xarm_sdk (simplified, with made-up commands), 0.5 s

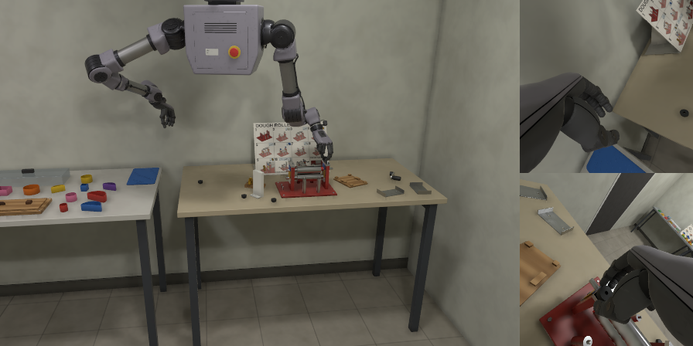R 356 -422 162, 0 1 -100, -79 -62 -1, 28, tips 16 27 124, 22 67 125, 5 73 126, -12 42 58, -27 39 53. L 318 385 311, 1 0 -100, -94 34 -1, 31, tips 15 -24 124, 23 -70 125, 5 -70 125, -13 -70 121, -33 -71 109. Base. Camera -1744 -383 822, 93 13 -34, 14 -99 0
right.set_servo_cartesian([356.3, -422.1, 162.4, -179.5, 0.2, -51.9])
right.set_gripper_position(245)
right.move_thumb(16.3, 27.2, 123.9)
right.move_index(22.2, 66.9, 125.2)
right.move_middle(5.0, 72.9, 126.0)
right.move_ring(-11.6, 41.9, 57.9)
right.move_little(-27.4, 38.7, 53.0)
left.set_servo_cartesian([318.5, 384.6, 311.0, -179.7, 0.3, -109.6])
left.set_gripper_position(273)
left.move_thumb(14.7, -24.0, 124.2)
left.move_index(22.5, -69.9, 125.4)
left.move_middle(5.0, -69.9, 125.2)
left.move_ring(-12.9, -70.2, 121.4)
left.move_little(-33.1, -71.1, 109.4)
base.move(0.0, 0.0, 0.0)

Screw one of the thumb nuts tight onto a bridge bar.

right.set_servo_cartesian([355.1, -421.7, 162.6, -179.9, 0.1, -27.0])
right.set_gripper_position(311)
right.move_thumb(15.0, 21.6, 123.9)
right.move_index(22.6, 73.0, 125.2)
right.move_middle(5.0, 72.3, 125.2)
right.move_ring(-11.6, 40.5, 64.5)
right.move_little(-27.3, 37.5, 59.1)
left.set_servo_cartesian([317.9, 384.9, 310.9, -179.7, 0.3, -109.6])
left.set_gripper_position(274)
left.move_thumb(14.6, -24.1, 124.2)
left.move_index(22.2, -69.9, 125.4)
left.move_middle(5.0, -69.4, 125.2)
left.move_ring(-12.4, -70.3, 121.4)
left.move_little(-32.9, -71.3, 109.4)
base.move(0.0, 0.1, 0.0)
